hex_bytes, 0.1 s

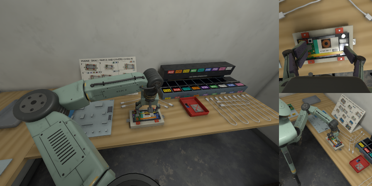R 46 442 396, -3 98 21, 100 3 0, 99. Base. Camera 517, 0 62 79, 100 0 0

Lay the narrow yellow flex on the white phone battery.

7F180984580080080035A800800800
